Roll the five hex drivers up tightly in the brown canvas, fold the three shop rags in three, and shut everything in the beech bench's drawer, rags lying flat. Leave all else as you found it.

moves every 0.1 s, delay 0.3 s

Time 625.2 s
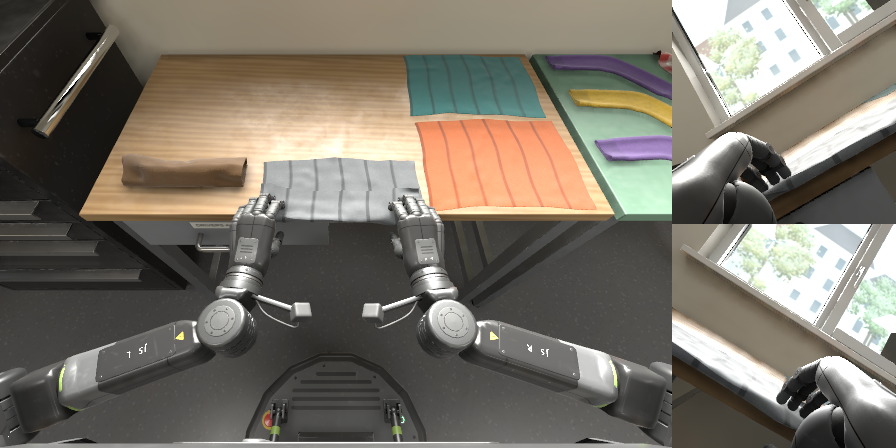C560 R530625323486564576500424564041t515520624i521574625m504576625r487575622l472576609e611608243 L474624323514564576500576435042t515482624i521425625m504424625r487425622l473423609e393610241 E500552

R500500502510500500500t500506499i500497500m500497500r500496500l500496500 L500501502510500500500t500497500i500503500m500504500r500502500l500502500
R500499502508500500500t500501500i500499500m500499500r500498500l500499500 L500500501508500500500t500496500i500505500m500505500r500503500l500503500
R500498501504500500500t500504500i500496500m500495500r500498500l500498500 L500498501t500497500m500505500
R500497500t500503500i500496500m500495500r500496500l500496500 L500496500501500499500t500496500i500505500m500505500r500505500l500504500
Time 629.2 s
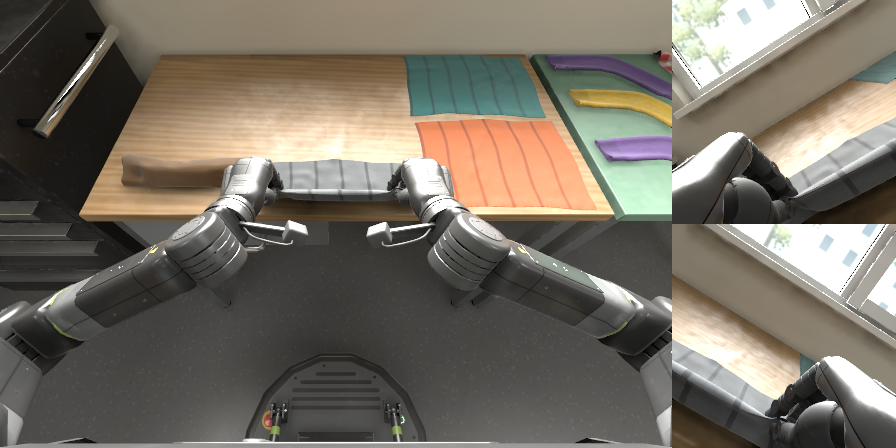C560 R530610332485588544500455589000t515541625i526550626m503550627r487547622l473549609e610601262 L474610332515588544500545410000t512459624i520448626m503449627r487453622l472451609e395604261 E500552

R502496518484500499500 L498497518484499500500
R502498517484500500500 L498499518484500500500
R502500517485500500500 L498500517484500500500
R502501516485500500500 L498501516485500501500
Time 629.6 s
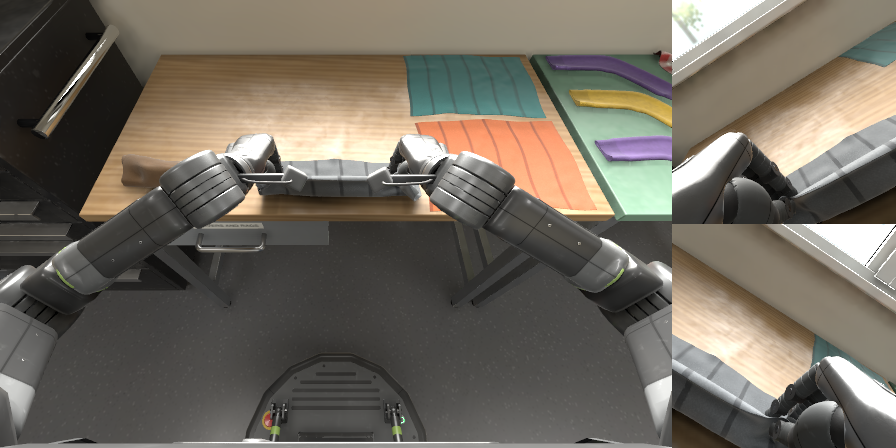C560 R530609339486597520499479598000t515541625i526550626m503550627r487547622l473549609e605595275 L474609340515597520501520402000t512459624i519448626m503449627r487453622l472451609e401598274 E500552

R502502516485501499500 L498502515485500501500
R502504515484501499500i493486494e488488518 L498504514484500500500
R502505514484500500500 L498505514484499500500
R502506512485500500500 L498506513485499500500
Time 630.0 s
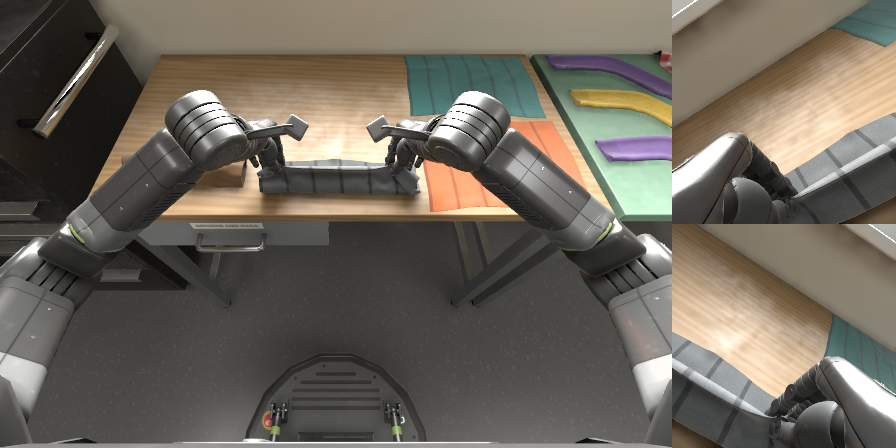C560 R530610345486599498500502600000t515541625i526550626m503550627r487547622l473549609e599592282 L474610345515599498500498400000t512459624i519448626m503449627r487453622l472451609e406594282 E500552

R503507511485500499500i501482493m502491495 L497507511485500500500
R503507510485500499500 L497508510485500501500
R503508509484500499500 L497508509484500501500
R503509508484500499500 L497508507484499501500
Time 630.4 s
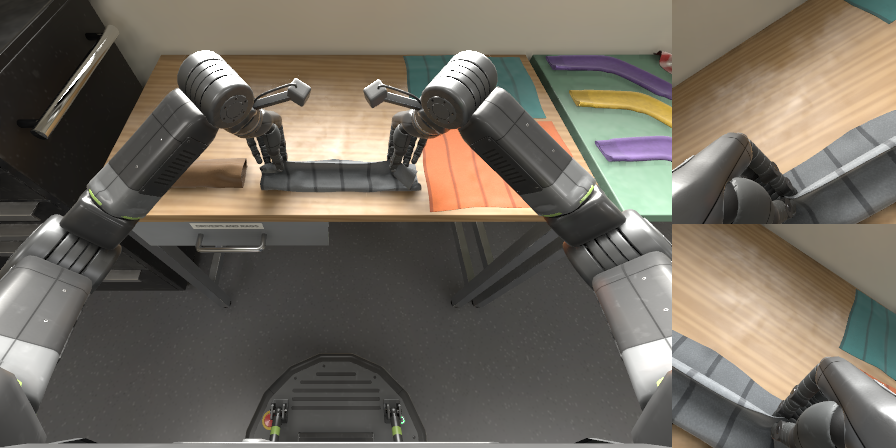C560 R530613350486596476499524597000t513542625i517554626m503549627r487547622l473549609e593588289 L474613350515596475500475403000t512459624i519448626m503448627r487453622l472451609e413591288 E500552

R503509507485500499500 L497508506485499500500
R503506504489501499500 L497507504489500500500
R503502501495501500500 L497502502495500501500
hold
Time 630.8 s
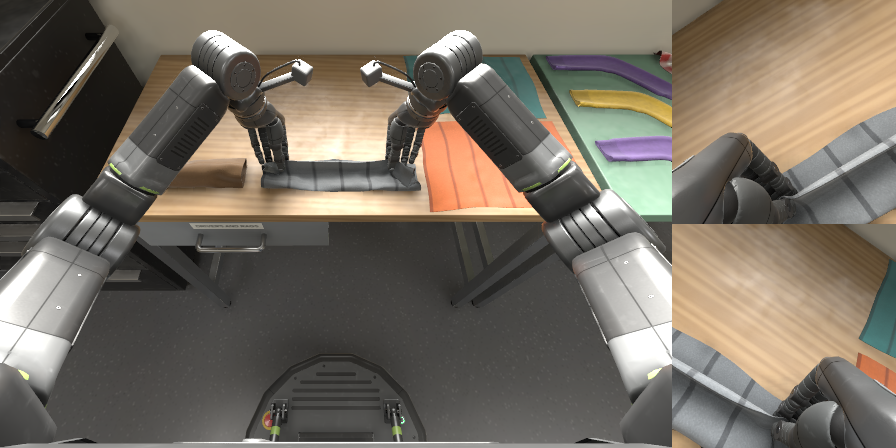C560 R529616352486589457499544590000t513542625i517554626m503550627r487547622l473549609e587586293 L474616352515589456500456410000t512458624i519448626m503448627r487453622l472451609e418588293 E500552

R504499499500500499500
hold
L497500500500500500500
hold
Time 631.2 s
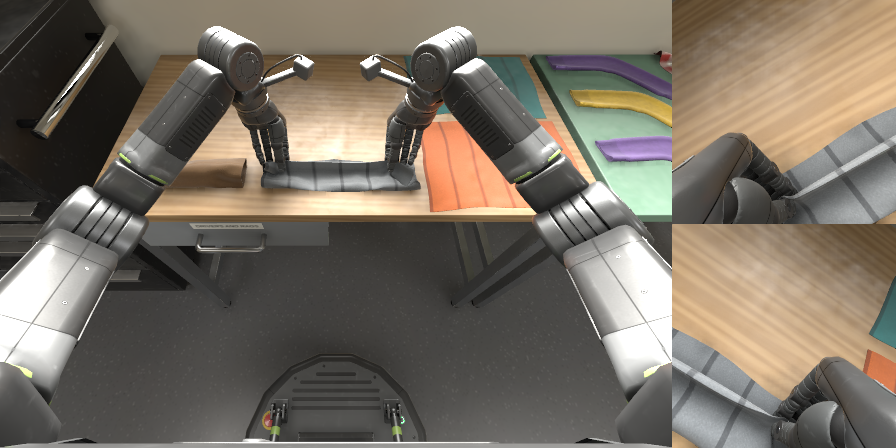C560 R530617353486586450499550587000t513542625i517554626m503550627r487547622l473549609e584584295 L474617353515585450500450414000t512458624i519448626m503448627r487453622l472451609e422586295 E500552

R503499500t503517493i502485494m502495496r500502500l499503500
R502498500t502509497i503490497m501498497r500503500
R502497500502500500500t501496500i502502499m501506498r501507499l500508500
R502496501504500500500t500499500i502498499m500501499r500504500l500504500
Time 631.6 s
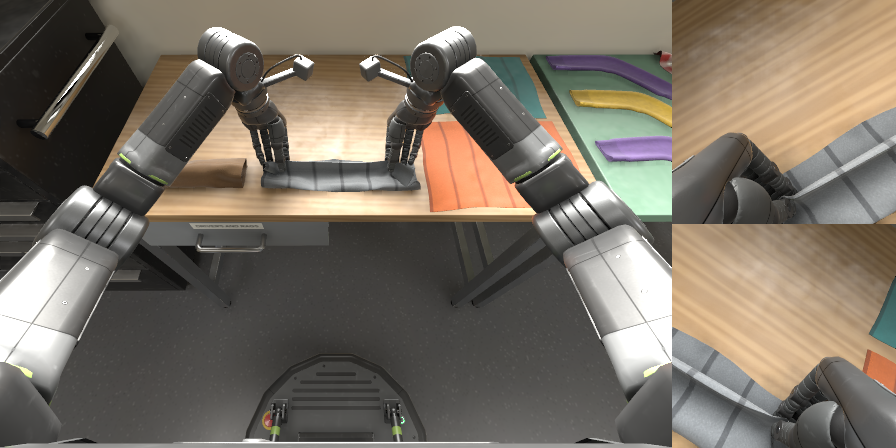C560 R530617353486586450499550587000t514542625i518554627m503550627r487547622l473549609e584584295 L474618353515585450500450414000t512458624i519448626m503448627r487453622l472451609e422586295 E500552

R503497502509500500500t500494499i501506499m501507499r500508500l500506500 L498499499
R503497504513500500500t499498499i501501498m500503499r500503501l500503500
R505498505515500500500t499493500i500506499m500507500r500507500l500507500
R505498505516500500500t500497500i500502500m500503500r500503500l500504500
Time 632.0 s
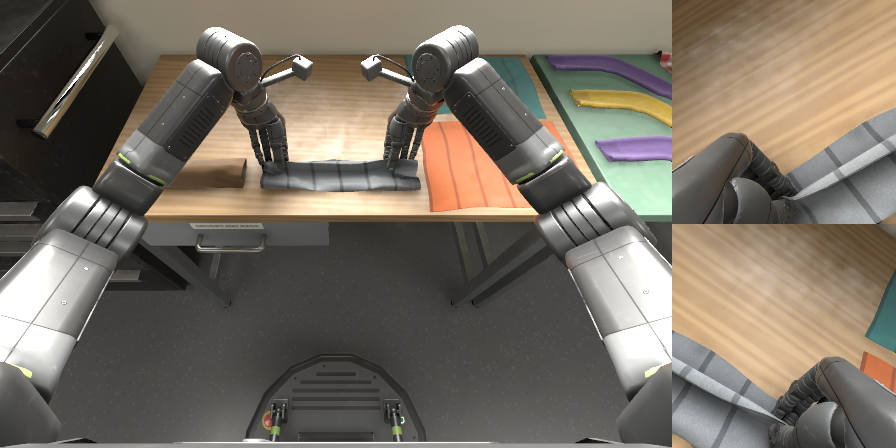C560 R530617353486588454499547588000t516539625i521555626m504554626r488553621l472555609e585584295 L474618353515585450500449414000t512458624i519448626m503448627r487453622l472451609e421586295 E500552

R506499504516500500500t500493501i500507501m500507501r500508500l500508500
R507499504515500500500t500498500i500502500m500502500r500503500l500503500
R508500503515500500500t500493500i500507500m500507500r500507500l500507500
R508500501515500500500t500494500r500506500l500506500
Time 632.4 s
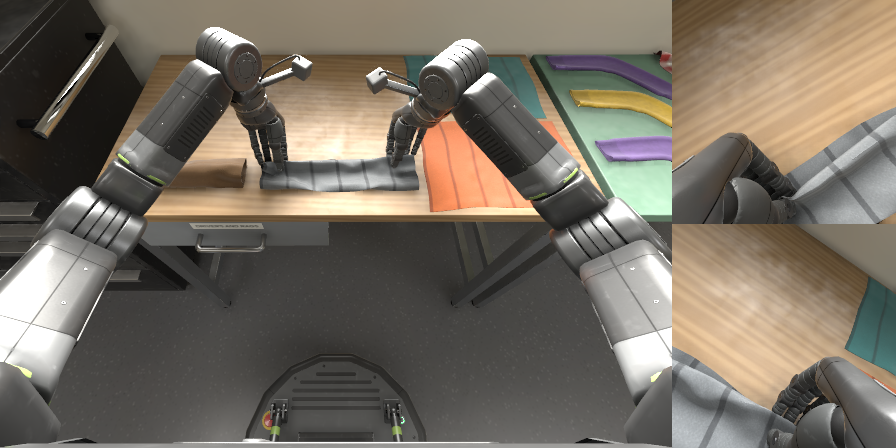C560 R532617357486596474499526597012t515534624i521560625m504560625r488560621l472562609e590587291 L474618353515585450500449414000t511458624i519448626m503448627r487453622l472451609e421586295 E500552

R508500500515500501500
R508499500513500501500
R509499501508500500500
R509499502
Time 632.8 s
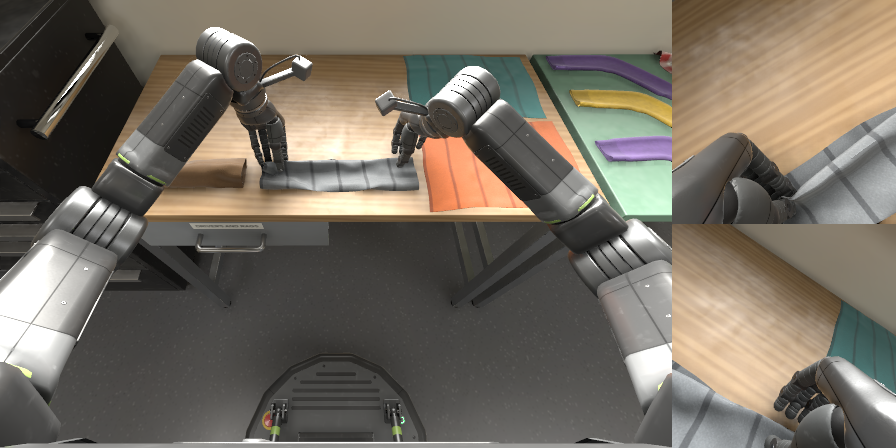C560 R536617359486599498499501600027t515526625i521567625m504568625r488568622l472570609e598592283 L474618353515585450500449414000t511458624i519448626m503448627r487453622l472451609e421586295 E500552

R509499502501500500500
R509499502
R509499502e506495499
R509499502
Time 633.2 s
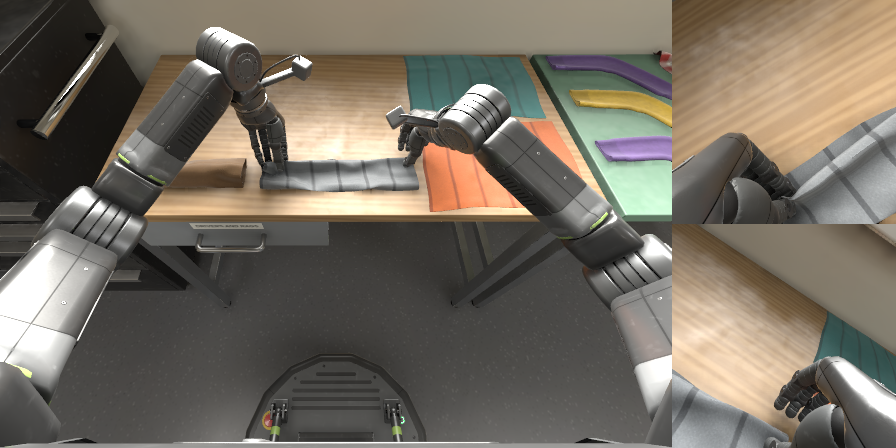C560 R539617360486599506499494600028t515525625i521568625m504568625r488569622l472571609e601592280 L474618353515585450500449414000t511458624i519448626m503448627r487453622l472451609e421586295 E500552

R509499503
R509499502
R509499502
R509498502
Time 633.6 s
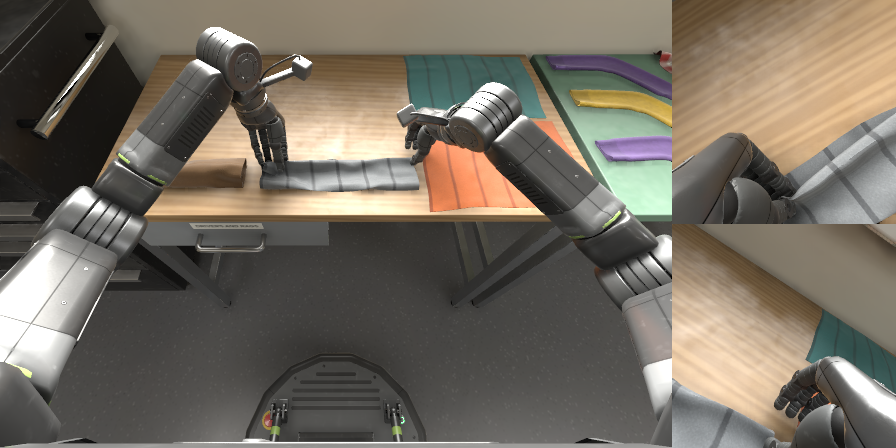C560 R543617361486599506499494600028t515525625i521568625m504568625r488569622l472571609e604591279 L474618353515585450500449414000t511458624i519448626m503448627r487453622l472451609e421586295 E500552

R508494502
R505489501
R498484497
R492481493
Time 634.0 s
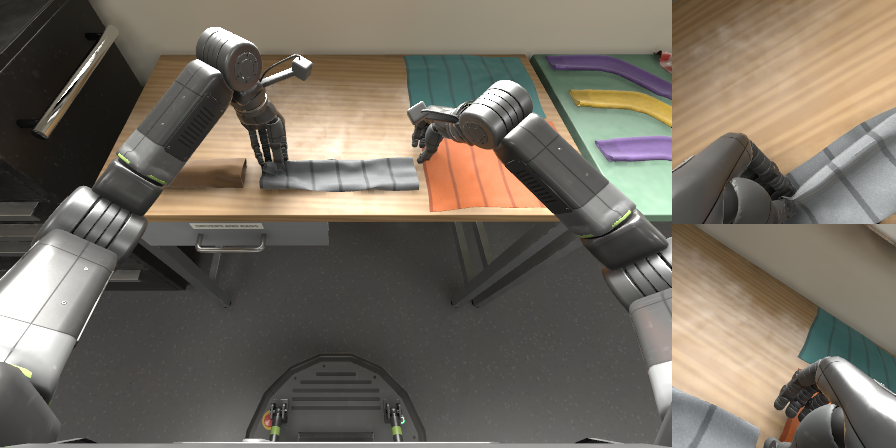C560 R547616363486599506499494600028t515525625i521568625m504568625r488569622l472571609e606590278 L474618353515585450500449414000t511458624i519448626m503448627r487453622l472451609e421586295 E500552

R493485494
R497493497
hold
hold
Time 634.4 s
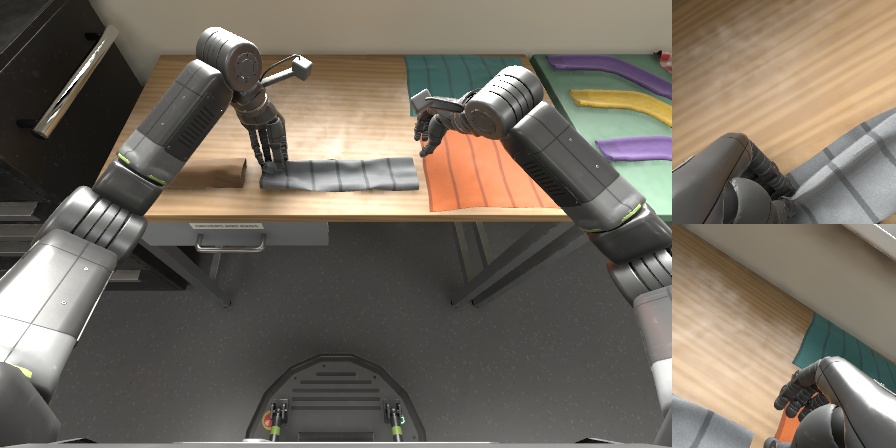C560 R546610361486599506499494600028t515525625i521568625m504568625r488569622l472571609e606588279 L474618353515585450500450414000t511458624i519448626m503448627r487453622l472451609e421586295 E500552

L500498499t506479492i500514495m502509495r500499500
L500497499t505486495i501509496m501506496r500498500l500498500
L501497500502500500500t504501499i502498499m501496498r500489501l500492500
L500497500505500500500t503500500i501500499m500500498r500495500l500495500
L497497502509500500500t503507500i500494499m501495498r500493500l500494500
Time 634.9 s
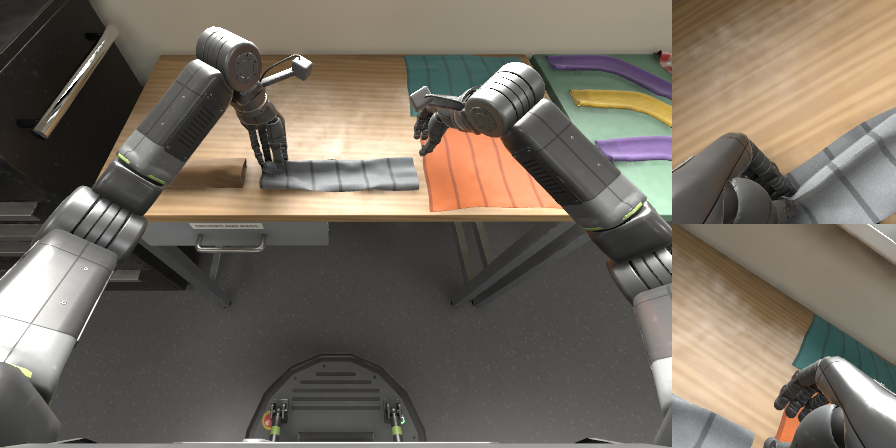C560 R546610361486599506499494600028t515525625i521568625m504568625r488569622l472571609e606588280 L474617353515585450500449414000t512458624i520448626m504448627r487452622l472451609e421586295 E500552

L494496504513500500500t503505501i500496500m500497499r500498499l500496500
L494497505515500500500t502510500i500491499m500492499r500492499l501493500e483504491
L494498506516500500500t500503500i500497500m500497500r500496500l500495500
L494499506515500500500t499506500i500494500m500493500r500492500l500493500
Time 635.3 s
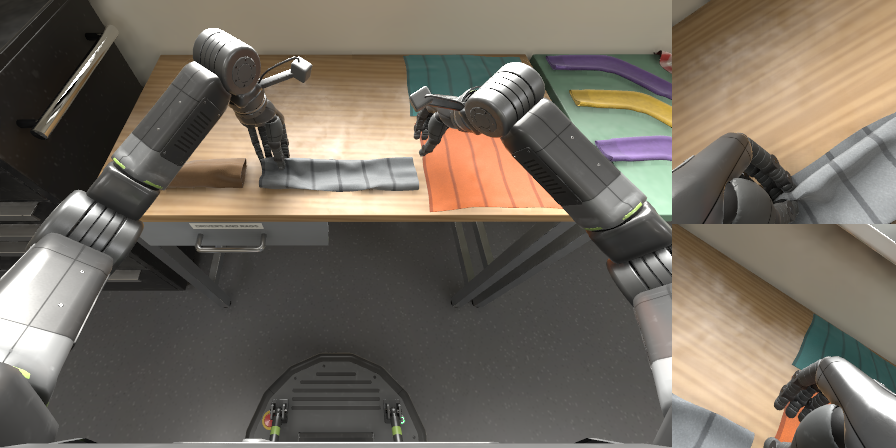C560 R546610361486599506499494600028t515525625i521568625m504568625r488569622l472571609e606588279 L473617355515591461500460408005t515463624i521443625m504443625r487444622l472443609e418588293 E500552

L495500505515499500500t499503500i500497501m500497501r500496500
L495500504516499500500t499507500i500494500m500493500r500493500l500492500
L495500502516500500500t500505500
L494500501514500500500
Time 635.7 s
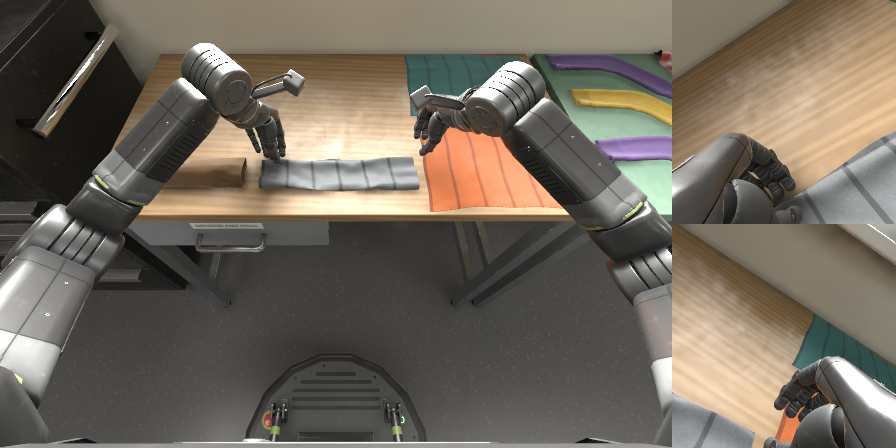C560 R546610361486599506499494600028t515525625i521568625m504568625r488569622l472571609e606588280 L471616358514597482501482402018t515470624i521436625m504436625r487436622l473435609e412590288 E500552

L494500501513500500500
R499499499 L494500502508500500500
L495499503
L494499504
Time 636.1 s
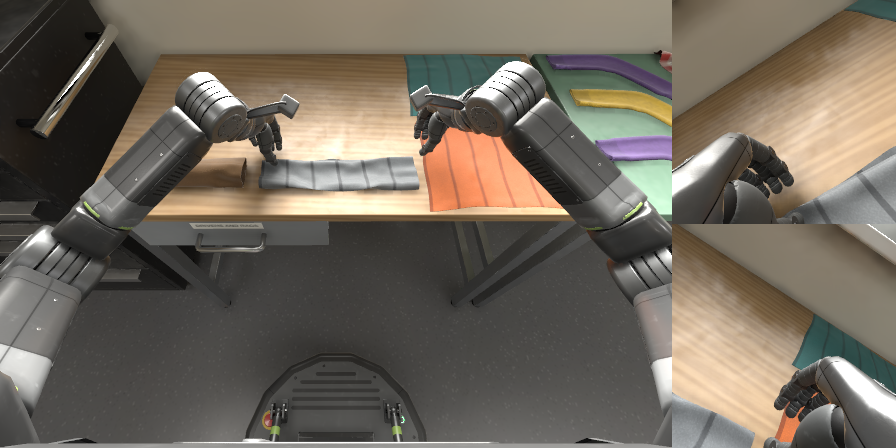C560 R546610361486599506499494600028t515525625i521568625m504568625r488569622l472571609e606588280 L468617360514599504501503400027t515474624i521432625m504431625r487431622l472429609e406594282 E500552

L494499504
L494499504
L494497503
L495493502
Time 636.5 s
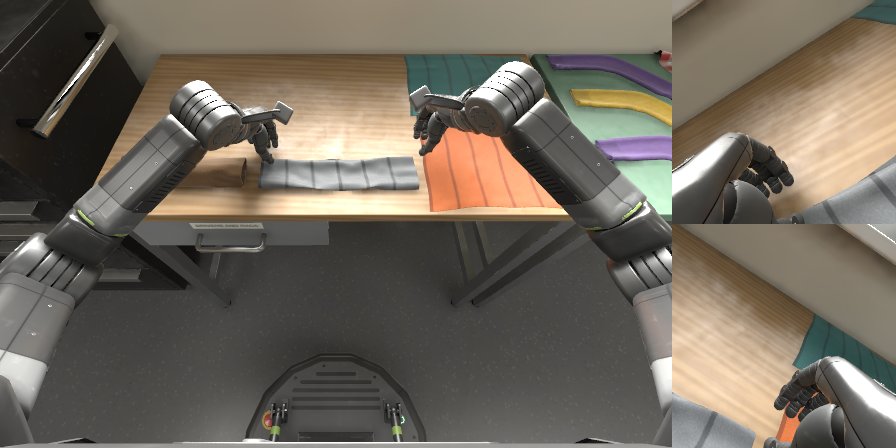C560 R546610361486599506499494600028t515525625i521568625m504568625r488569622l472571609e606588280 L466617362514599506501506400027t515474624i521432625m504431625r487431622l472429609e405594281 E500552

L497489501
L502484497
L507481493
L506486494
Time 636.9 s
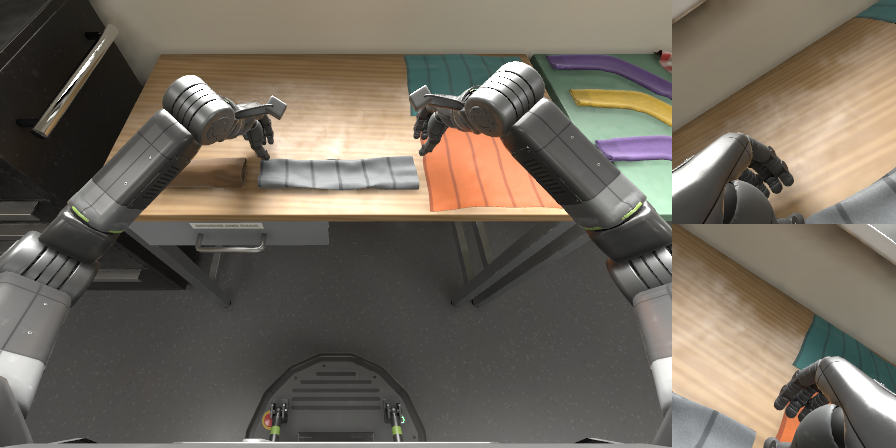C560 R546610361486599506499494600028t515525625i521568625m504568625r488569622l472571609e606588280 L464615363514599506501506400027t515474624i521432625m504431625r487431622l472429609e404593282 E500552

L503494497
hold
hold
R499498496t500498500i500503500m500502500r500502500l500502500 L500499496t500503500i500497500m500497500r500497500l500497500
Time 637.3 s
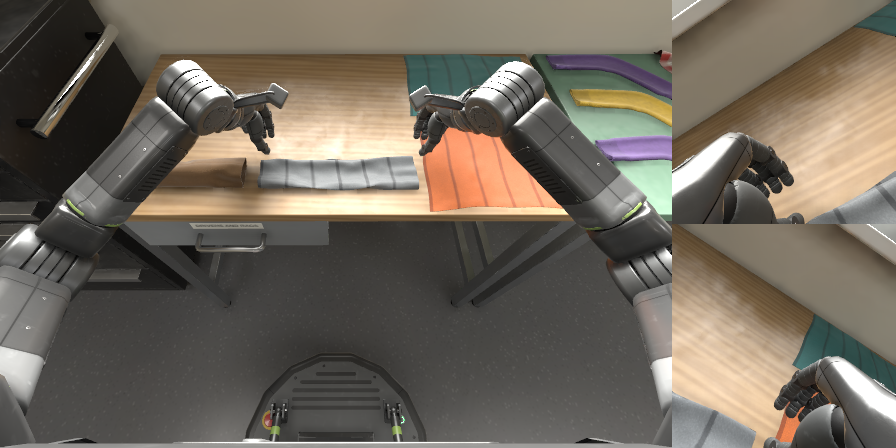C560 R546610361486599506499494600028t515525625i521568625m504568625r488569622l472571609e606588280 L466610362514599506501506400027t515474624i521432625m504431625r487431622l472429609e405591283 E500552

R497497492499500500500t500492500i500508500m500508500r500508500l500508500 L500498493t500509500i500491500m500492500r500492500l500492500
R495497487t500487500i500513500m500513500r500512500l501512500 L500497487499500500500t500514500i500486500m500487500r500488500l500488500
R492496482498500500500t500484500i500516500m500516500r500513500l500516500 L501496482498500500500t500517500i500484500m500484500r500487500l500484499
R490495477497500500500t500486500i500513500m500513500r500513500l500513499 L502496477497501500500t500513500i500488500m500487500r500487500
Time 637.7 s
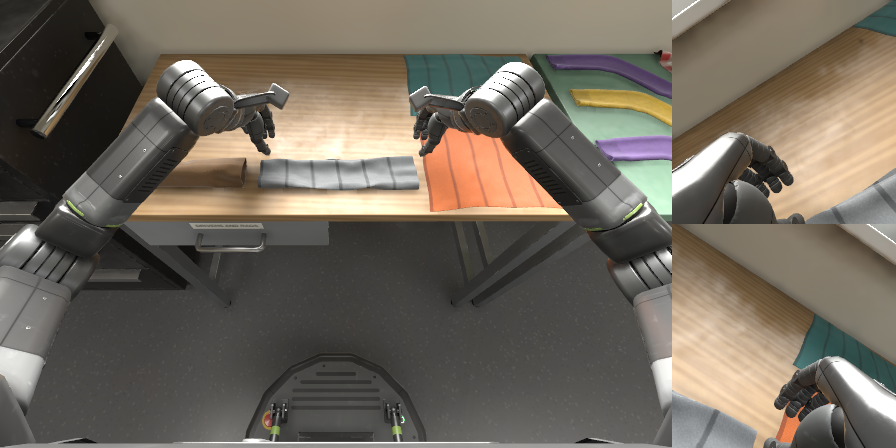C560 R545610360486599506499494600031t515524625i521570625m504569625r488570622l472572609e606588279 L466610361514599506501506400031t515476624i521430625m504430625r487429622l472427609e405591283 E500552

R488494475497501500500m500508500 L502495474497501500500i500493500
R488495474497501500500 L502495472497500500500l500498500e492498495
R488495473497500500500 L502495473497500500500
R488494473496500500500 L502495473497501500500
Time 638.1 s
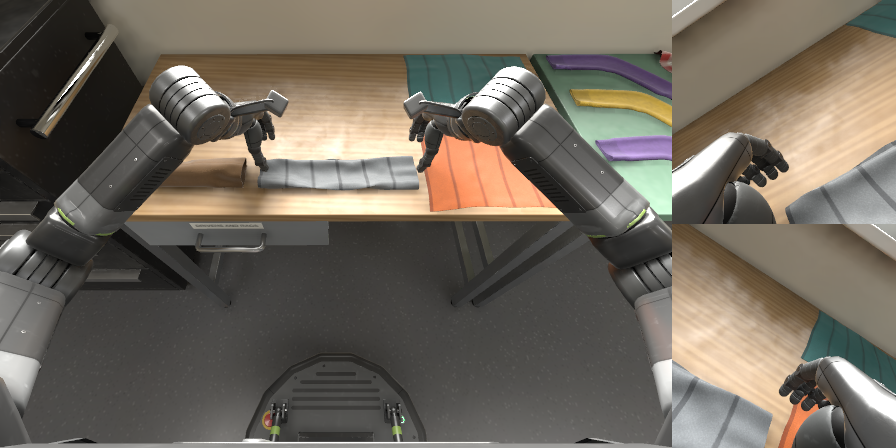C560 R541608351486599502500498600068t515505625i521588625m504588625r487588622l472591609e606589279 L467608352514599502500502400068t515495624i521412625m504411625r487411622l472410609e402592281 E500552

R489495474496500500500 L503495473496501500500
R490495477497500500500e499498503 L502495476
R491496480497500500500 L502496480497500500500
R494496485 L501497485
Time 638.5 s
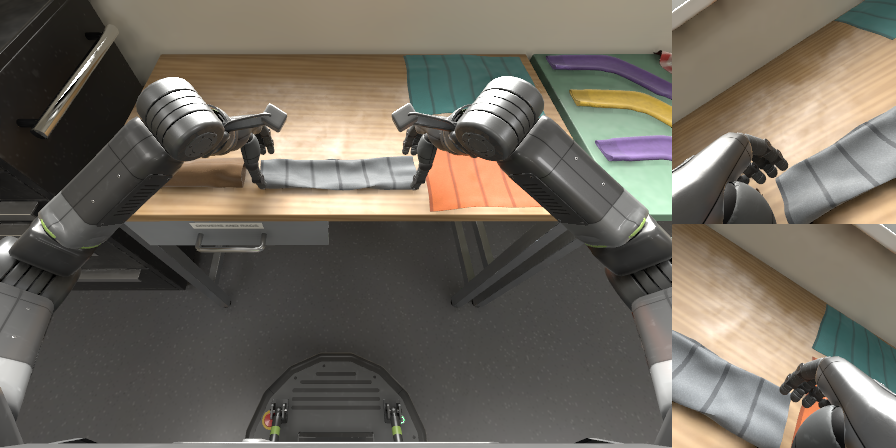C560 R536606340486599498500502600070t515504625i521589625m504589625r488589622l472592608e606590279 L468607340514599498500498400070t515496624i521411625m504410625r487410622l472409608e400592279 E500552

R496497490 L501497490
R498499495
R499499498
hold
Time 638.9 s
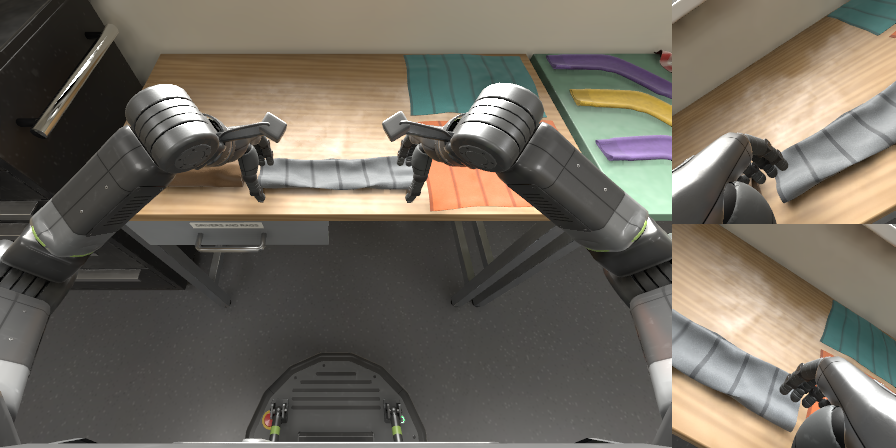C560 R534605333486599495500505600070t515504625i521589625m504589625r488589622l472592608e606589279 L469605334514599496500496400070t515496624i521411625m504410625r487410622l472409608e399592278 E500552

hold
hold
B500495500
B500485500
R502499499500500500500 B500474499
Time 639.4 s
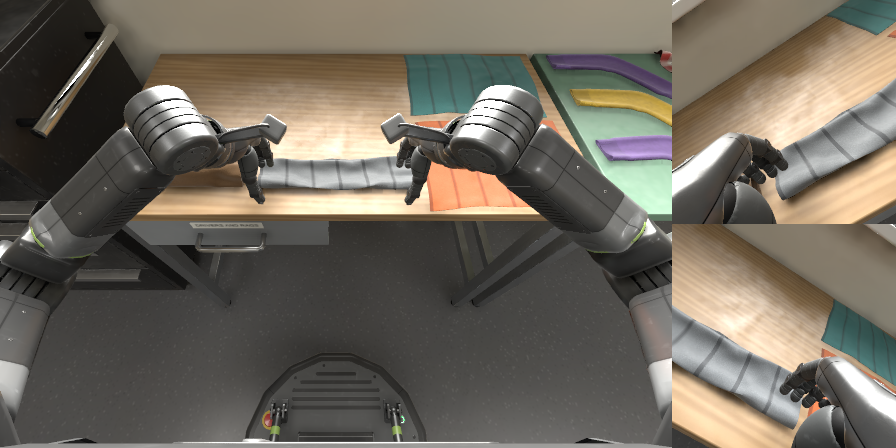C560 R533605333486599495500505600070t515504625i521589625m504589625r488589622l472592608e605589279 L469605333514599495500495400070t515496624i521411625m504410625r487410622l472409608e399592278 E500552

B500464499
B500455499
B500448499
B500442499
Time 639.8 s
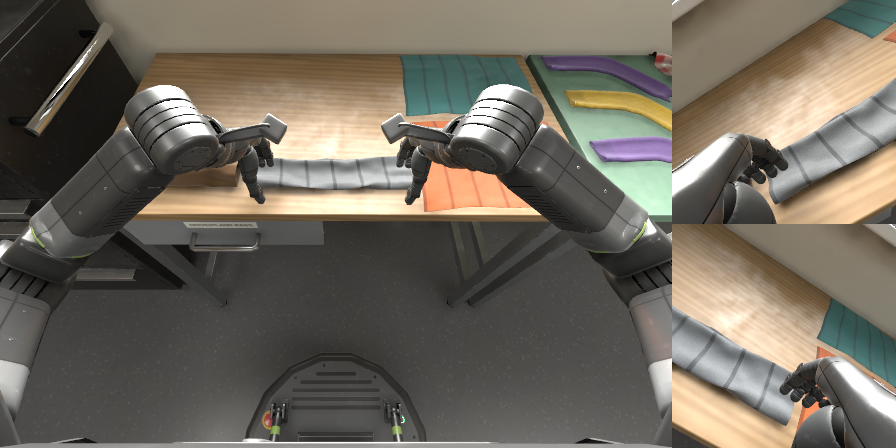C560 R534605333486599495500505600070t515504625i521589625m504589625r488589622l472592608e609589279 L470605333515599495499495400070t515496624i521411625m504410625r487410622l472409608e403592278 E500552

B500437499
B499434498
B499433498
R501499499 B500434499
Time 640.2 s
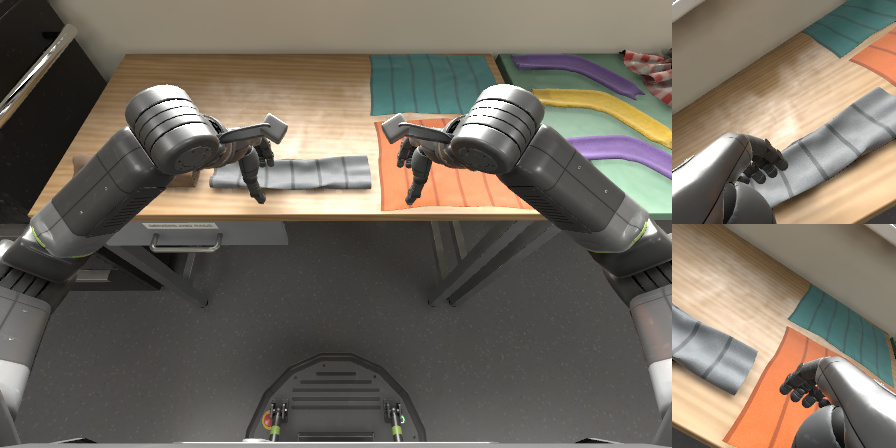C560 R534605333486599495500505600070t515504625i521589625m504589625r488589622l472592608e606589279 L469605333514599495500495400070t515496624i521411625m504410625r487410622l472409609e400592278 E500552

B500437499
B500440499
B500446498
B500454499
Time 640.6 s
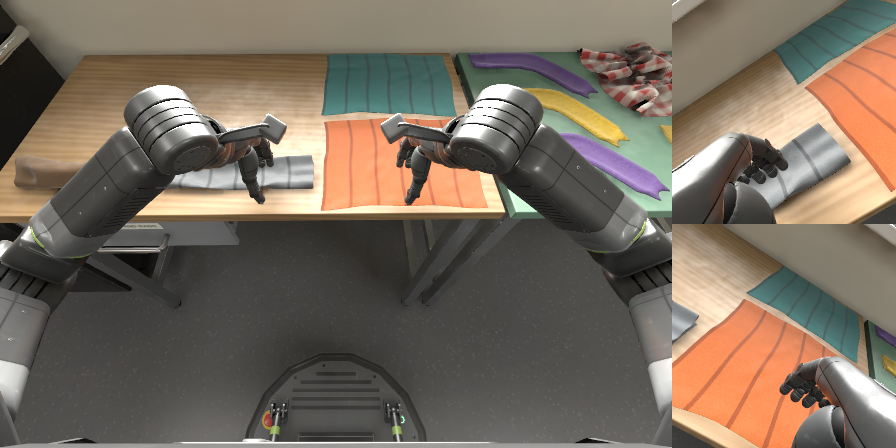C560 R533605333486599495500505600070t515504625i521589625m504589625r488589622l472592608e608589280 L469605333514599495500495400070t515496624i521411625m504410625r487410622l472409609e402592278 E500552

B500462499
B500472499
B500482499
hold
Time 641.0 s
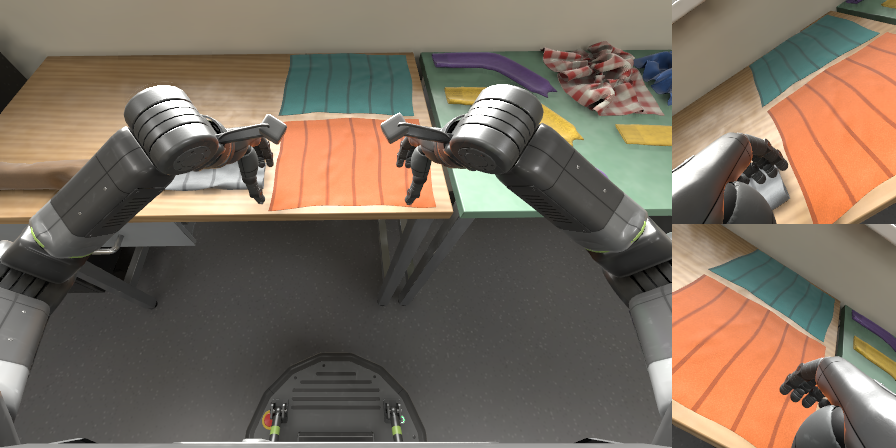C560 R533605333486599495500505600070t515504625i521589625m504589625r488589622l472592608e604589279 L468605333514599495500495400070t515496624i521411625m504410625r487410622l472409608e398592278 E500552

hold
hold
R499501498502500500500 L500501498502500500500 B500499500
R501504497505500500500 L502503496505500500500
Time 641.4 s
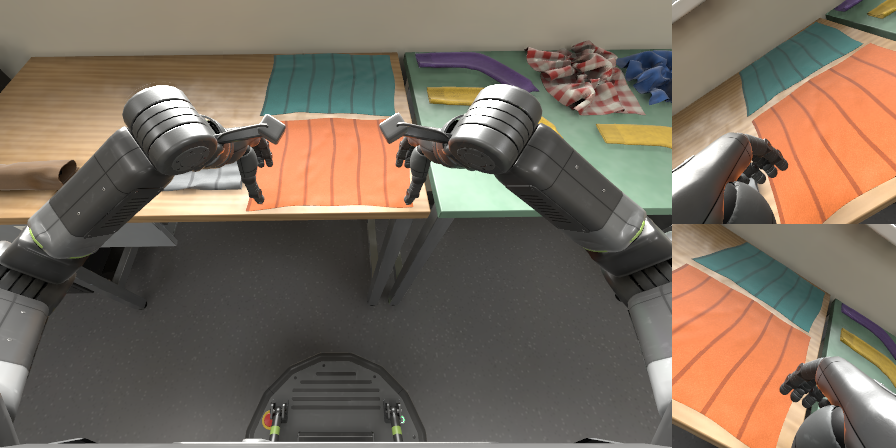C560 R533605333486599495500505600070t515504625i521589625m504589625r488589622l472592608e604589280 L468605333514599495500495400070t515496624i521411625m504410625r487410622l472409608e397592278 E500552

R500508495509500500500 L501507494509500500500
R498511493512499500500 L500510492512499500500
R495512491513499500500 L498513491513499500500
R495513491514500500500 L499514490514499500500
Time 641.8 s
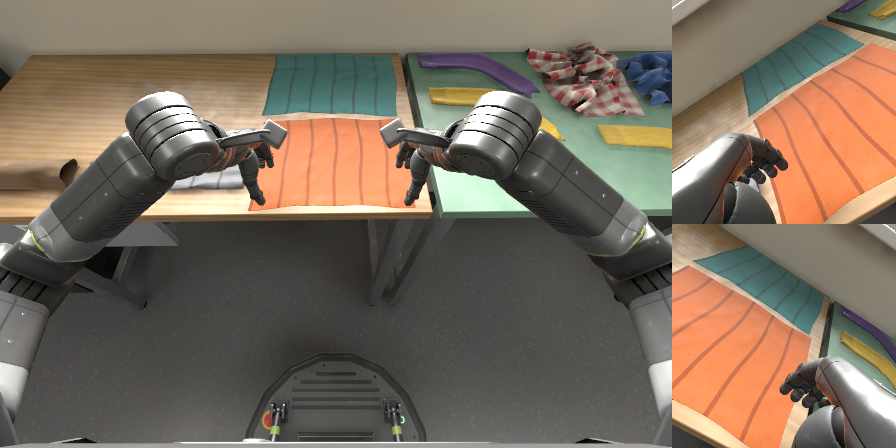C560 R533606333486599500500500600070t515504625i521589625m504589625r488589622l472592608e606591277 L469607333514599500500500400070t515496624i521411625m504410625r487410622l472409608e397594275 E500552

R496514492515500500500 L499514491515499500500
R496514493514499500500 L500514491514500500500
R497513493511499500500 L499513492511500500500
R498512494508500500500 L500511494508500500500
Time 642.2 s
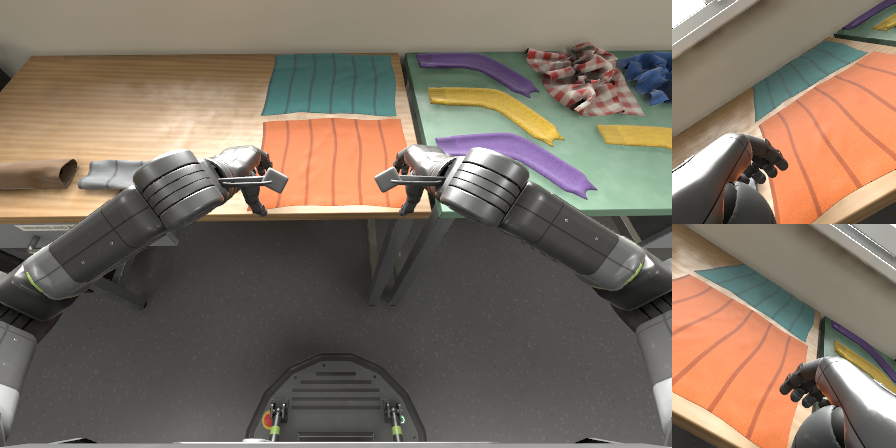C560 R532612331486597519500481598070t515504625i521589625m504589625r488589622l472592608e609596269 L468612330514597519501520402070t515496624i521411625m504410625r487410622l472409609e393599265 E500552

R499510496505500500500 L500510496
R499509498 L500509497
R500509499 L500508498
R500508498 L500507499
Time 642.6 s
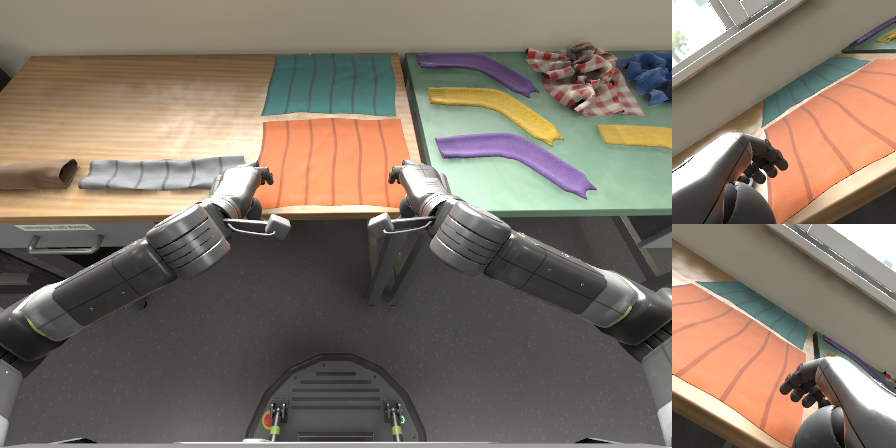C560 R531617329486594532499467594070t515504625i521589625m504589625r488589622l472592608e610600264 L468617328514593533501533406070t515496624i521411625m504410625r487410622l472409609e391601258 E500552

R500505498 L500506499501500500500
R500503499 L500503499
L500501499
hold
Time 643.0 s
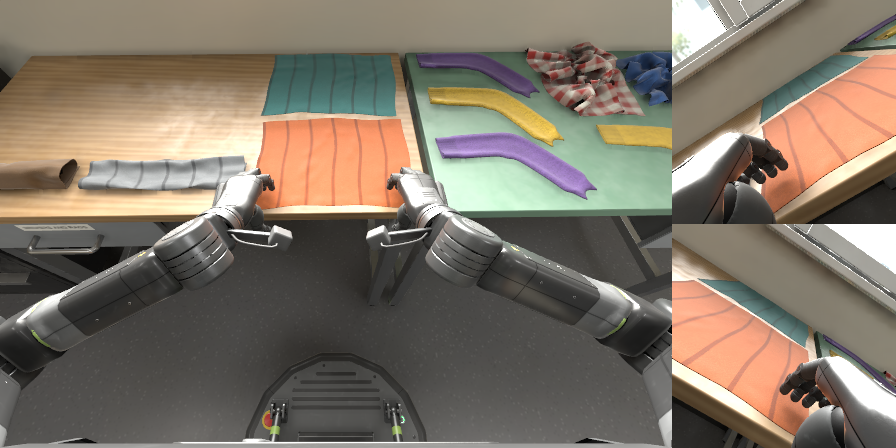C560 R530621328486593534499466594070t515504625i521589625m504589625r488589622l472592608e610601261 L468621328514593534501534406070t515496624i521411625m504410625r487410622l472409609e391602255 E500552

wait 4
R500499500
hold
hold
hold
R500500500
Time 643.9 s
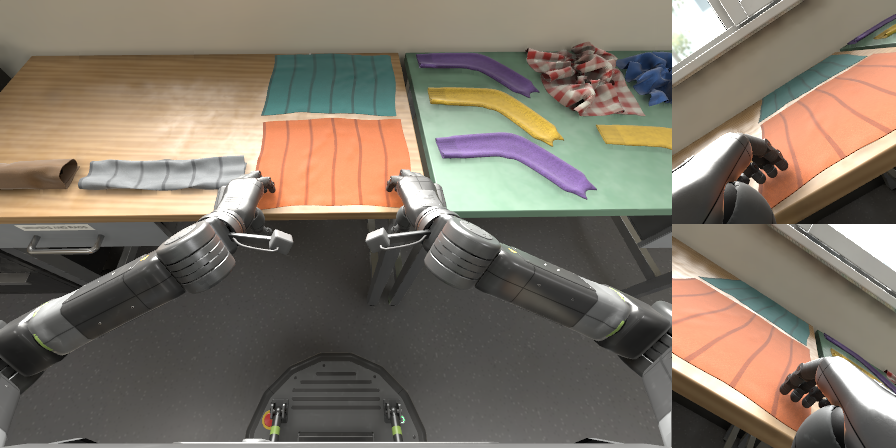C560 R530622328486593534499466594070t515504625i521589625m504589625r488589622l472592608e610601261 L468622328514593535501535406070t515496624i521411625m504410625r487410622l472409609e391603255 E500552

R500501500 L500500500
R500502499 L500501499
hold
R500502497 L500500497
R500502494 L500501494
R500501491 L500501492
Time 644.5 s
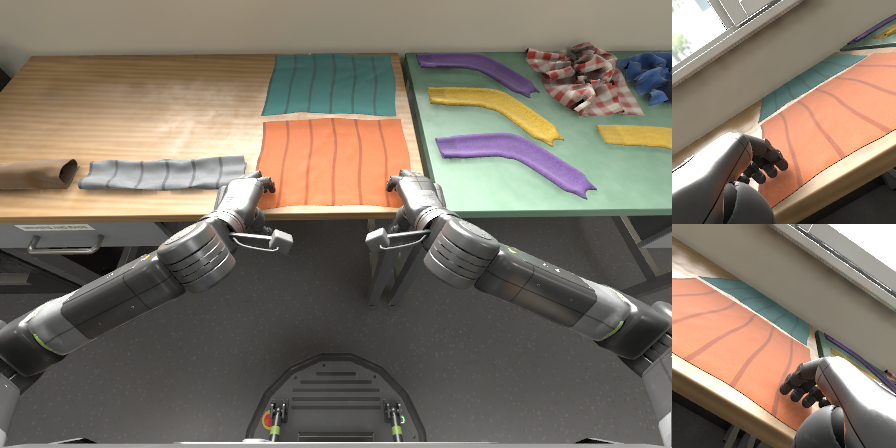C560 R530622328486593534499465594071t515504625i521589625m504590625r488589622l472592608e610602260 L468622327514593535501535406070t515496624i521411625m504410625r487410622l472409609e391603255 E500552

R500501489m500496501 L500501490m500502501
R501501489 L500501490
R501502489m500495500 L500501490m500504500
R501502489m500494500 L500501490m500505500
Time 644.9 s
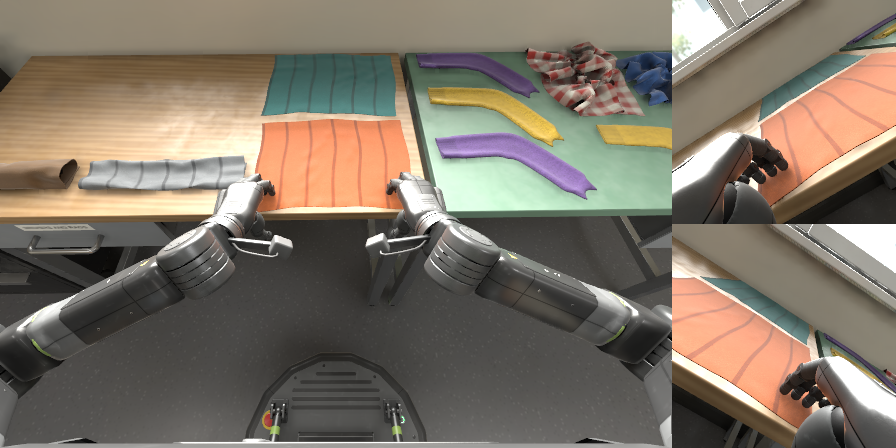C560 R530622326486593534499465594072t515504625i521589625m504592625r488589622l472592608e611602259 L468623325514593535501535406071t515496624i521411625m504409625r487410622l472409609e390603253 E500552

R500502489 L500501489m500505500
R500502490m500493500 L500501490m500506500
R501502492 L500501493
R501502495m500493500 L500501496m500506500
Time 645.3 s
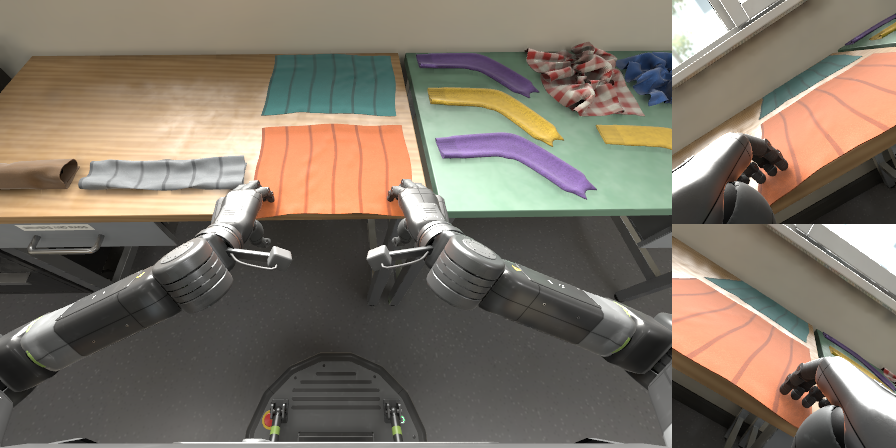C560 R530622322486593535499465594072t515504625i521589625m504592625r488589622l472592608e611603256 L468623321514593535501535406071t515496624i521411625m504408625r487410622l472409609e390603250 E500552

Rm500493500
Lm500506500
R500502499
Rm500493500 Lm500507500
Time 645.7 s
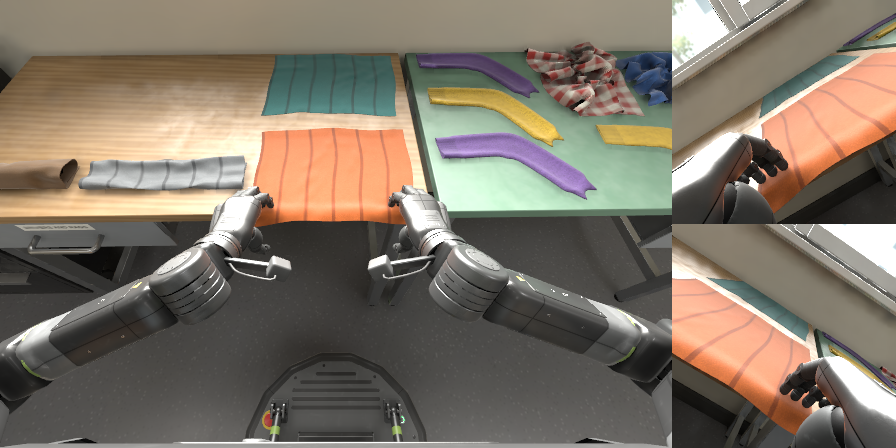C560 R531622319486593535499464593071t515504625i521589625m504591625r488589622l472592608e612603255 L468622319514593535501536407071t515496624i521411625m504409625r487410622l472409609e389604249 E500552

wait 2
R500504500503500500500i500499500m500495500r500499500l500499500 L500503500503500500500t500499500i500502500m500506500l500501500
R500505500507500500500t501502500i500498500m500498500r500496500l500496501 L500504500507500500500t500497500m500502500r500505500l500504501
R500505500508500500500t501509500i500495500m500498500r500494500l500494501 L500505501508500500500t500490500i500506500m500502500r500506500l500505501
R500505501508500500500t500503500m499500500r500497500l500497500 L500504502509500500500t501485499i500508500m500504499r500506500l500504500
R500504502509500501500t500499500i500499500r500498500l500499500 L500504502509500500500t501480498i500511499m500507499r500505500l500504500
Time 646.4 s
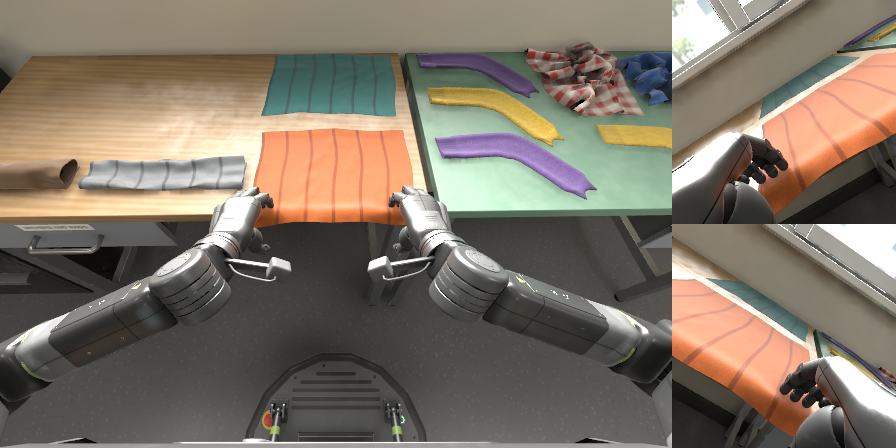C560 R531623320486591539499461592070t515504625i521588625m504589625r488589622l472591609e612604253 L468623319514591539501539408069t515495624i521412625m504411625r487410622l472410609e389604247 E500552

R500504502509500501500t500504500i500497500m500497500r500495500l500496500 L500503502509500500500t501485498i500510499m500508499r500507500l500505500
R500503502509500500500t500501500m500498500r500498500l500498500 L500503502509500500500t499508501i500499501m500504501r500503500l500501500
R500503502510500500500t500503500i500496500m500495500r500496500l500497500 L500504502509500500500t499511502i500498501m500505501r500503500l500501500
R500503502510500500500t500503500m500495500 L500504502509500500500e501503492
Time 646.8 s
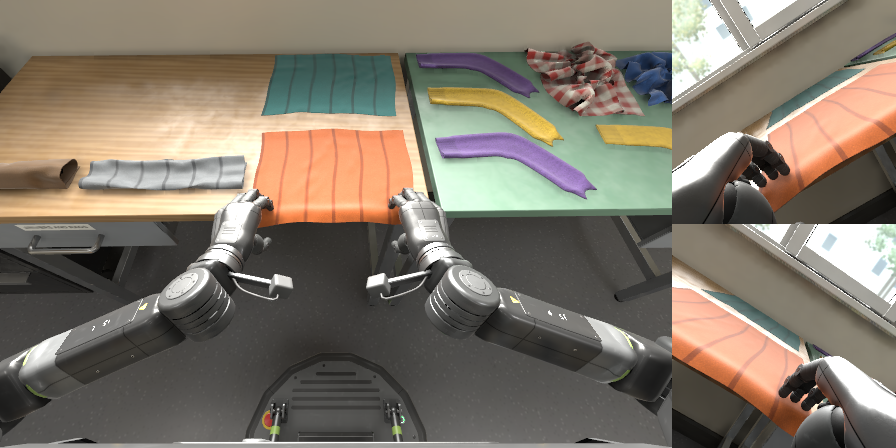C560 R531624320486586549499451587064t515508625i521584625m504588625r488585622l472586609e612605250 L468624320514586549501550413048t516480624i521419625m504415625r487416622l472415609e389605244 E500552

R500502503510500500500i500496500m500495500r500495500l500497500 L500503503510500500500t500501500i500502500m499500500r500503500l500502500e501503493
R500502503509500501500t500504500m500495500 L500503503510500500500t500494500i500503500m500501500r500505500l500505500
R500502502509500501500t500504500i500496500m500495500r500496500l500496500e500501495 L500502503509500500500t500491499i500504500
R500502502510500500500t500504500m500495500 L500502503509500500500t500490498i500505499m500502499r500504500l500504500
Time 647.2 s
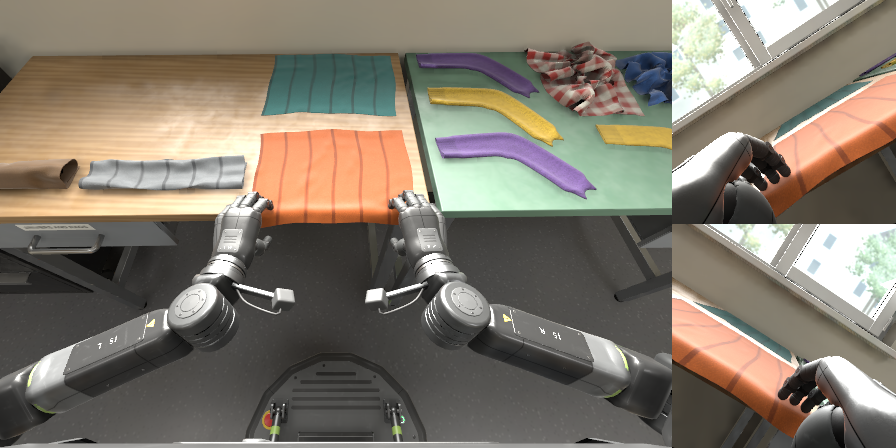C560 R531624322486577562499437578055t515512625i521581625m504583625r488581621l472582609e612607245 L468624321514577562501563422050t515485625i521420626m504420625r487420622l472418609e389607239 E500552

R500502503510500500500m500499500r500494500l500495500 L500502503510500500500t500499500i500503500m500502500l500501500
R500502502509500500500t500510498i500494499m500497499r500494500l500495500 L500502502510500500500t500503501i500502500m500505500l500501500
R500501502509500500500t500504500i500495500m500495500r500496500l500497500 L500502502510500500500t500502501i500503500r500503500l500503500
R500501502510500501500t500503500 L500501503509500500500m500505500
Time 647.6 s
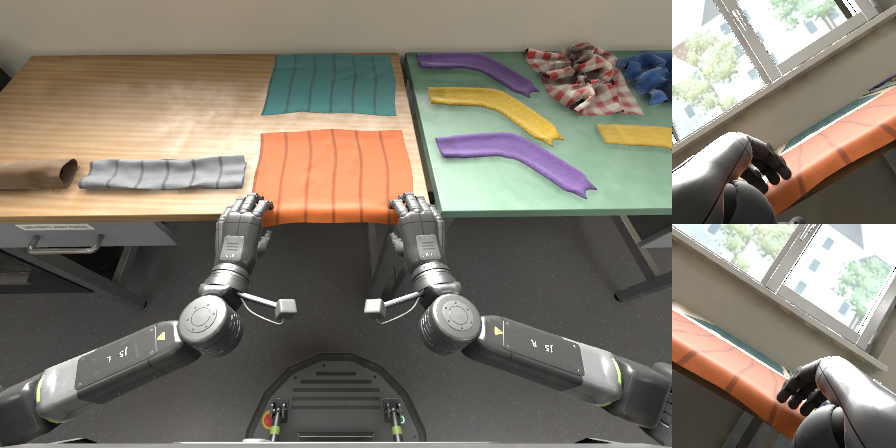C560 R531625323486567573499427568046t515517625i521576625m504578625r488577622l472578609e612608242 L468625322513568572501573432037t515476623i521425625m504421625r487424622l472423609e390608235 E500552

R500501502510500501500t500502500i500496500m500496500r500496500l501498500 L501501502509500500500t500497500i500504500m500505500r500504500l501504500
R500501502509500500500t500501500i500499500m500499500r500495500l501497500 L500501502510500500500m500505500
R500501502509500500500t500506499i500497499m500498499r500495500l500495500 L500500502509500500500t500496499m500501500r500505500l500504500
R500499501t500501500i500498500m500498500r500498500l500498500 L500499501505500500500t501489498i500506499m500502500r500505500l500504500
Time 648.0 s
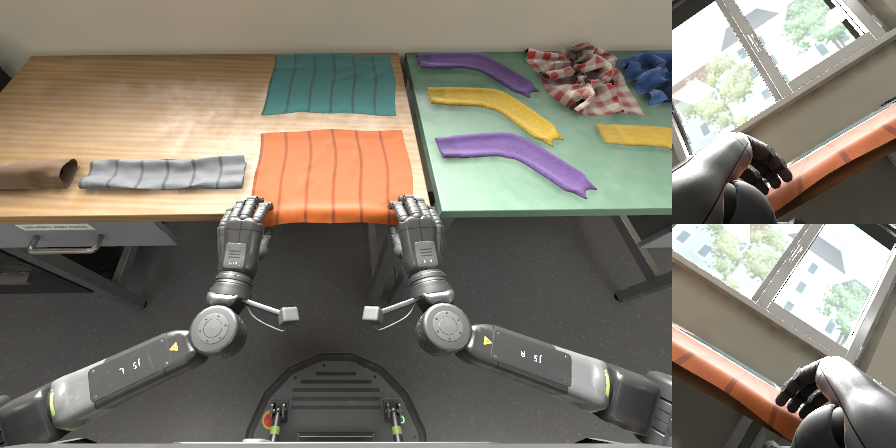C560 R530625324485556581499418557036t515522624i521572625m504574625r488573622l472574609e610610240 L468625323513557581501582443036t515478625i521428625m504427625r487427622l472426609e392610233 E500552

R500497500502500500500t500503500i500496500m500496500r500494500l500496500 L500497500502500500500t500496500i500505500m500505500r500505500l500504500
R500496500t500502501m500496501 L500497499t500498501i500504500l500503500
R500496500t500503500i500496500m500496500r500494500l500495500 L500497499t499500501i500504500m500505500r500505499l500504500
R500497499t500504500i500496500m500495500 L500497499t500498500i500504500m500505500e498498503
